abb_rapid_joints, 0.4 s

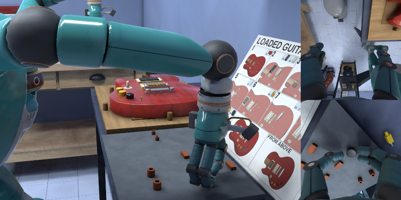R joints 115 87 -98 73 -73 80 -42, 560 -480 865, -1 -1 -100, -62 -78 1, 30, tips 0 -24 129, 12 23 131, -12 23 131. L joints 112 121 -62 121 -63 102 -59, 340 417 1026, 1 0 -100, 0 -100 0, 126, tips 0 75 145, 12 -74 147, -12 -74 147. Torso joints 378. Base. Camera 366 -1059 1209, 13 95 -29, 99 -13 0
T_ROB_R: MoveAbsJ [115.4,86.6,-98.0,73.4,-72.8,79.7,-42.5], vmax, fine, tool0;
T_ROB_R: g_MoveTo 29.7;
T_ROB_R: Set_thumb [0.0,-24.1,129.1];
T_ROB_R: Set_index [11.5,22.7,130.6];
T_ROB_R: Set_middle [-11.5,22.6,130.5];
T_ROB_L: MoveAbsJ [112.1,121.3,-62.2,120.6,-62.5,102.4,-59.3], vmax, fine, tool0;
T_ROB_L: g_MoveTo 126.1;
T_ROB_L: Set_thumb [0.0,75.1,145.4];
T_ROB_L: Set_index [11.5,-74.1,146.5];
T_ROB_L: Set_middle [-11.5,-74.1,146.5];
Set_torso [378.4];
Set_base [0.0,0.0,0.0];

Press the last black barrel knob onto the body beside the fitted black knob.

T_ROB_R: MoveAbsJ [115.3,86.6,-98.0,73.4,-72.9,79.6,-42.5], vmax, fine, tool0;
T_ROB_R: g_MoveTo 19.8;
T_ROB_R: Set_thumb [0.0,-19.1,129.1];
T_ROB_R: Set_index [11.5,17.8,130.6];
T_ROB_R: Set_middle [-11.5,17.6,130.5];
Set_base [0.0,0.1,0.0];
